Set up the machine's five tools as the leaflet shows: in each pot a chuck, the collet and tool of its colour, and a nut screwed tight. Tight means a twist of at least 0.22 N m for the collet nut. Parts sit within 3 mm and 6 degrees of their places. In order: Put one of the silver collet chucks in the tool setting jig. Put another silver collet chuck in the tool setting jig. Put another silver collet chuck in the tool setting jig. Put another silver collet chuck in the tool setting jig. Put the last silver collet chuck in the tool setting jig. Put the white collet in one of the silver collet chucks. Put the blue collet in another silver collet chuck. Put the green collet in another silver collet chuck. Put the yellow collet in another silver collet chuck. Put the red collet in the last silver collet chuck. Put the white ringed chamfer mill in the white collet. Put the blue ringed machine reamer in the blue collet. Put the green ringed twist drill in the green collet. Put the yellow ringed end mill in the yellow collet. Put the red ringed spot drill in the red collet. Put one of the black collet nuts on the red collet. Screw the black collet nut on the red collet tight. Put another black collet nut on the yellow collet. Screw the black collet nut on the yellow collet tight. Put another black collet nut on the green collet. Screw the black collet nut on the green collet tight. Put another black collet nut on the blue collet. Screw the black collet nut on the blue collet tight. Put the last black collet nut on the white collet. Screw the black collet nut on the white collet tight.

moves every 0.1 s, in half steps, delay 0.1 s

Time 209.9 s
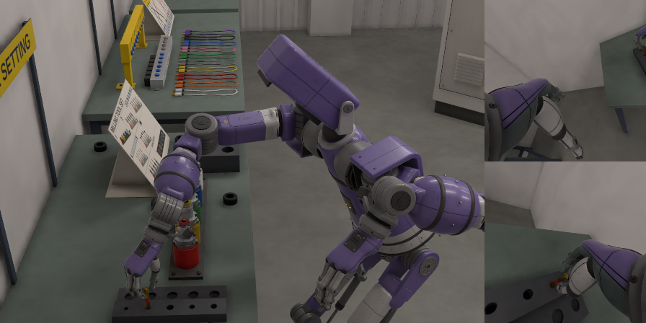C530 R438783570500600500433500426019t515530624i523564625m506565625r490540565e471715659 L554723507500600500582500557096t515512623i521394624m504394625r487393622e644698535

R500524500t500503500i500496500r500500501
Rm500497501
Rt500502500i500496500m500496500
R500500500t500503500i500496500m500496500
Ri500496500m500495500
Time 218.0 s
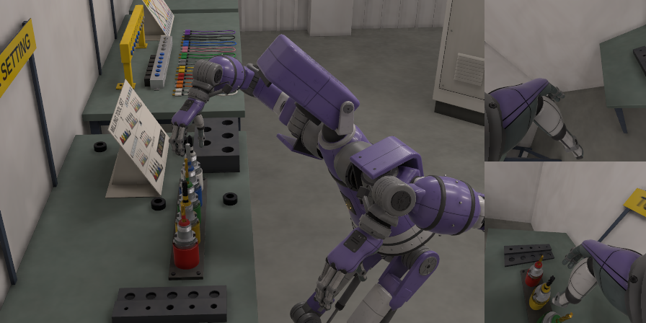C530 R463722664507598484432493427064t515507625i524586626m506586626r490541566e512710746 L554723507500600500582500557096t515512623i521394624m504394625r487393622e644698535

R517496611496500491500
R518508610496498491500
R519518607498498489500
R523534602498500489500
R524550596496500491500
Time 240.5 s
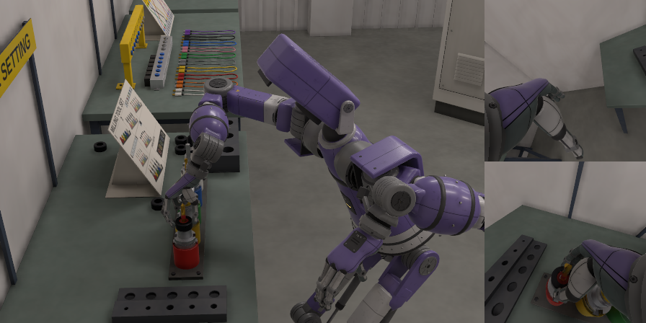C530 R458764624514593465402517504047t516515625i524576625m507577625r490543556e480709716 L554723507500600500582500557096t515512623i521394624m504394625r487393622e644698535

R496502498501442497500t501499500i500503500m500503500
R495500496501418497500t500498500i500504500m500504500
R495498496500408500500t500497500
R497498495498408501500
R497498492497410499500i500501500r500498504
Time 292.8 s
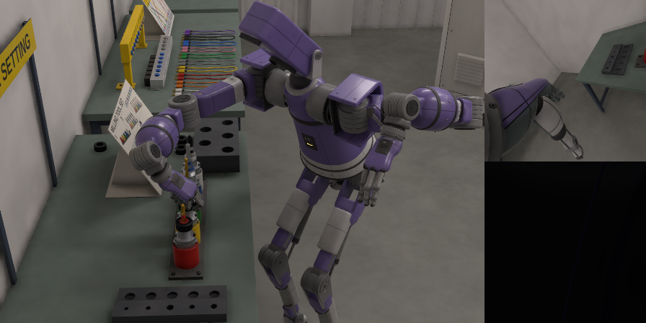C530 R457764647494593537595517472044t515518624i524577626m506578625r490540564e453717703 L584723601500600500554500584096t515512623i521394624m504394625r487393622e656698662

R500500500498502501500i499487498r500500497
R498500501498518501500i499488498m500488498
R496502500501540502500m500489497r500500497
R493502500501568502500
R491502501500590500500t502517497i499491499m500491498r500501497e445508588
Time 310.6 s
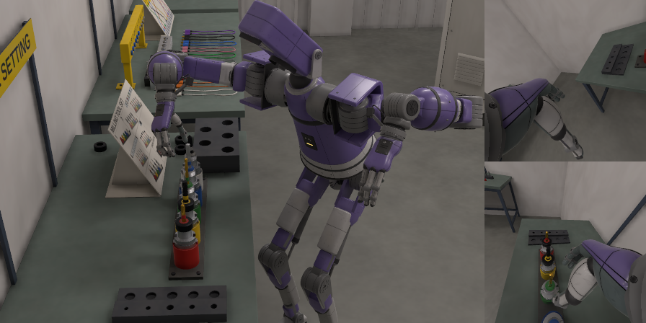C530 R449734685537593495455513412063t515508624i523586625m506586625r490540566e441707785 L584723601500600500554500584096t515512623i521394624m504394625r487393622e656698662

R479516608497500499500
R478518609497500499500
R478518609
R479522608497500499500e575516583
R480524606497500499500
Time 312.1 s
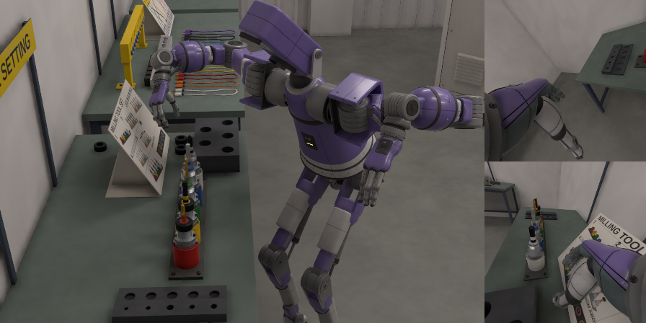C530 R432757770537592484455503411063t515508624i523586625m506586625r490540566e491718829 L584723601500600500554500584096t515512623i521394624m504394625r487393622e656698662

R487560594498500501500e513522501
R491568586498500501500e506524498
R495574577498500501500
R499580558
R503582538500500500500
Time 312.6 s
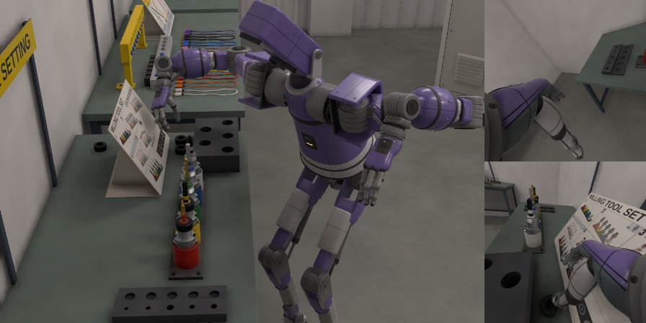C530 R430774793536592482454500411063t515508624i523586625m506586625r490540566e493725829 L584723601500600500554500584096t515512623i521394624m504394625r487393622e656698662

R506562517
R508542505
R506518498
R502504499
R500500500500500500500
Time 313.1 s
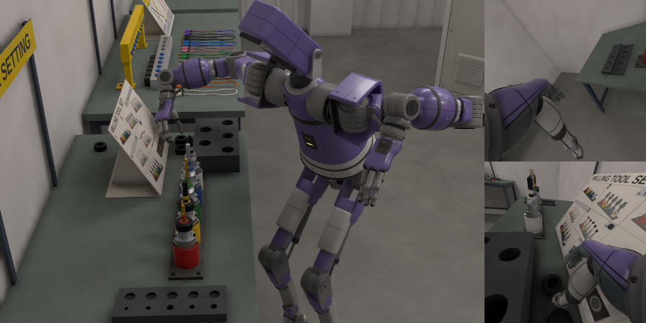C530 R431786796536592482454500411063t515508624i523586625m506586625r490540566e493728828 L584723601500600500554500584096t515512623i521394624m504394625r487393622e656698662

hold
hold
R504514495t500504500i500496500m500496500
R511530491t500507500i500498500m500498500
R515538490t500503500
R518542491t500504500i500498500m500498500
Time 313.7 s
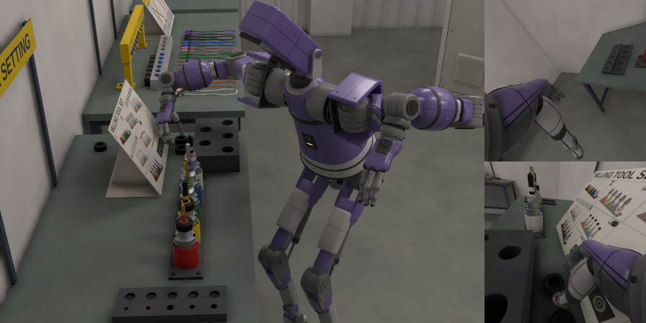C530 R433791795536591482455500411056t515512624i523583625m506584625r490540566e494730828 L584723601500600500554500584096t515512623i521394624m504394625r487393622e656698662

R516538492t500509500i500495500m500495500r500500498
R511530495t500504500r500500501
R505516497t500503500i500495500m500495500r500500501
R502504499t500498500i500499500m500495500r500500501
Rm500495500
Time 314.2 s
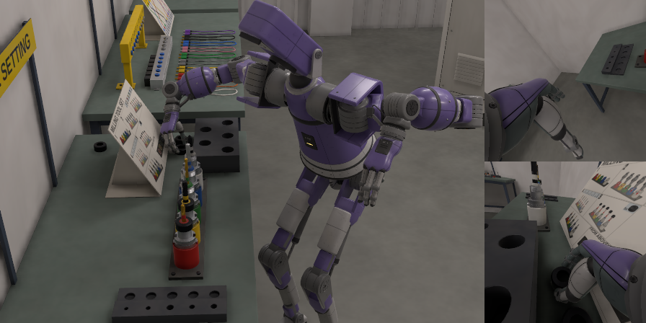C530 R436798794536591481454500411046t515517624i523579625m506578625r490540566e496732828 L584723601500600500554500584096t515512623i521394624m504394625r487393622e656698662

Rt500501500i500499500m500499500
Rt500510499i500496499m500498499r500500499
Rt501518497i500492499m500495498r500500497
Rt501521496i499490499m500492498
Rt501519497m500491498r500500497
Ri499489499m500490498r500500497
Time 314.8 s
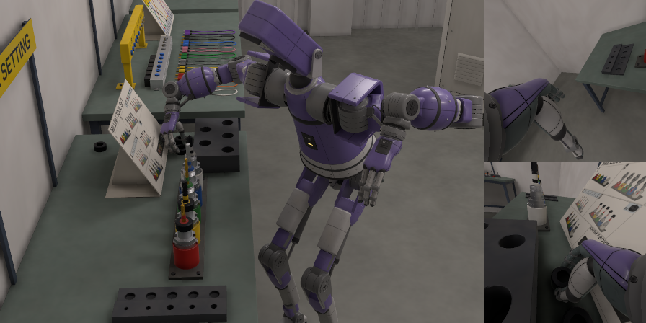C530 R436798794536591482454500411043t515519624i524577625m506576625r490540563e496732828 L584723601500600500554500584096t515512623i521394624m504394625r487393622e656698662

Rt501519496
Rr500500497
Rr500500497
R500498500
R500480500500498500500r500501497
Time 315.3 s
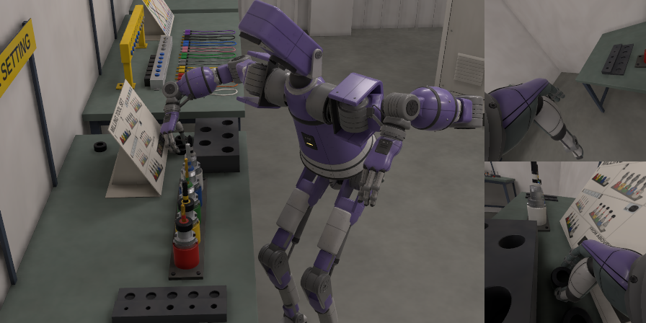C530 R436798794536591482454500411042t515519624i524577626m506576625r490540559e496732828 L584723601500600500554500584096t515512623i521394624m504394625r487393622e656698662

R501456497
R502428489500492500500
R503412479499488498500t502519496r500501499e502474506
R503406465499484498500
R506408451500482500500
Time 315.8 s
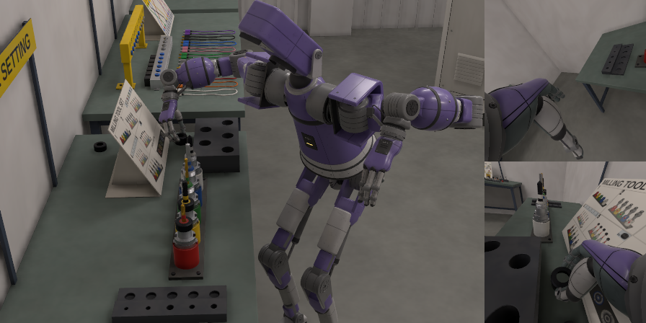C530 R436779789537591485462500407042t515519624i524577626m506576625r490542556e496725829 L584723601500600500554500584096t515512623i521394624m504394625r487393622e656698662

R508416438500480500500
R509422430499480498500
R511426421499478498500
R513432418499478498500e460490490
R513438413499476498500e450492485
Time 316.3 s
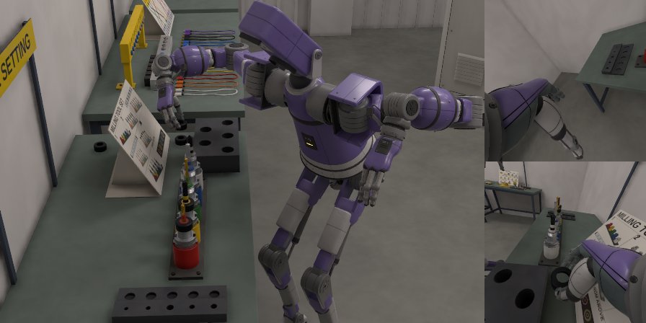C530 R440758770540591493481500402042t515519624i524577626m506576625r490542556e489719828 L584723601500600500554500584096t515512623i521394624m504394625r487393622e656698662

R512442411500476500500e442490480
R513446406500476500500
R515450405497476499500t503520496r500501500
R514454403497476499500
R514456400499474498500
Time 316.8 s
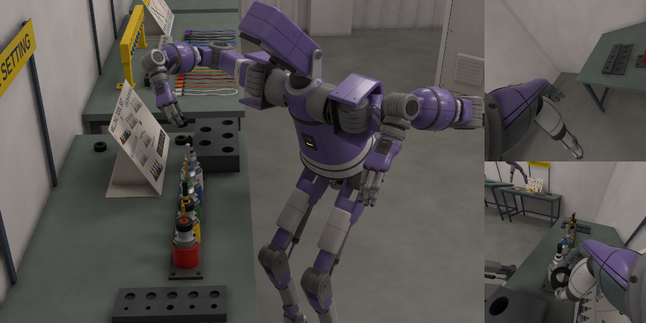C530 R443744745540592502504500400042t515519624i524577626m506576625r490543556e471715820 L584723601500600500554500584096t515512623i521394624m504394625r487393622e656698662

R514460400500474500500
R515464402500476500500
R515466398499476498500
R515468398497478499500
R515472398498478501500
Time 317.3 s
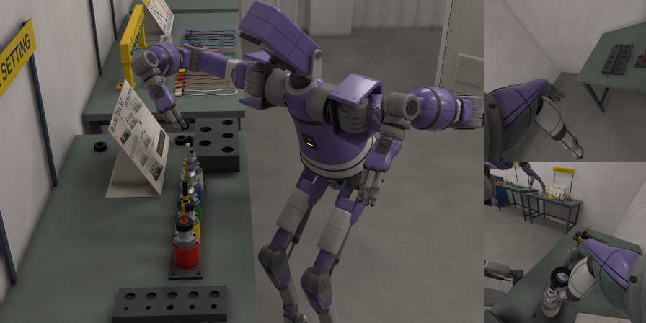C530 R448734718539591511527500404042t516519624i524577626m506576625r490543556e449710800 L584723601500600500554500584096t515512623i521394624m504394625r487393622e656698662

R516474399498478501500e444476403
R517478397500478500500e451472398
R517482397500480500500e461474395
R516486392500482500500e468476387
R517492397497484499500
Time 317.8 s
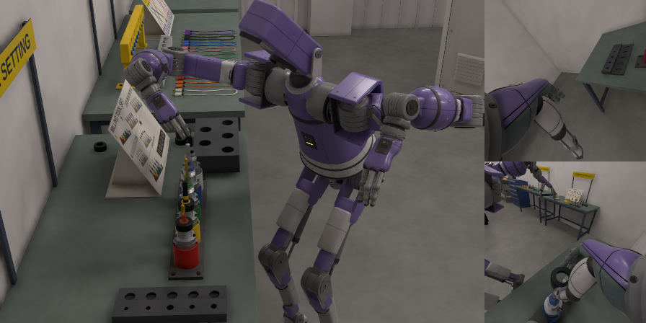C530 R452729691536591519545501411042t516519624i524577626m506576625r490543556e437703771 L584723601500600500554500584096t515512623i521394624m504394625r487393622e656698662

R516500404497484499500
R514510415498488501500
R509522447498492501500
R504528476
R500518496
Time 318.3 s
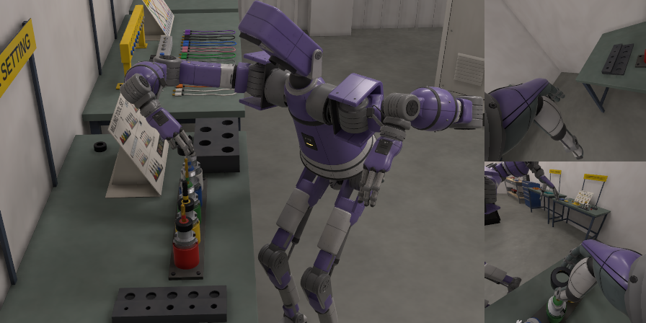C530 R455732673534591522554500416042t516519624i524577626m506576625r490543556e435703752 L584723601500600500554500584096t515512623i521394624m504394625r487393622e656698662

R498506501500500500500
hold
R500500500
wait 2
R500500500501500502500
R499506498502500503500
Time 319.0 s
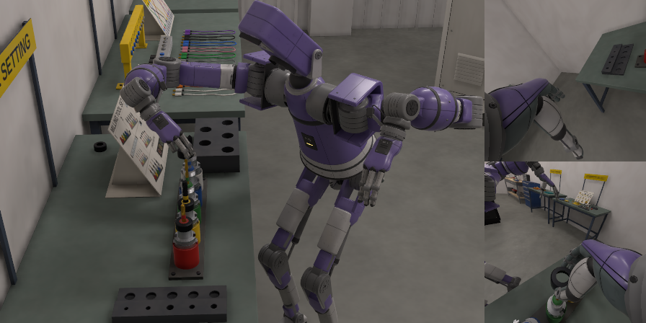C530 R455733673534591522554500416042t516519624i524577626m506576625r490543556e435703752 L584723601500600500554500584096t515512623i521394624m504394625r487393622e656698662

R501522497
R500538500e498510501
R500550500e499512506
R500552500
R500556500
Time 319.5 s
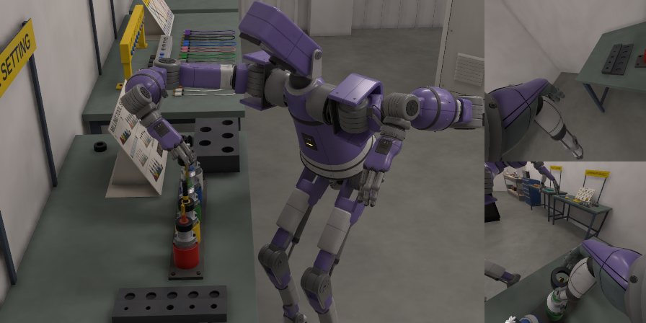C530 R455742672533592523554502416042t516519624i524577626m506576625r490543556e434706752 L584723601500600500554500584096t515512623i521394624m504394625r487393622e656698662

R500556500
R500556500
R500552500
R500540500
R500528500
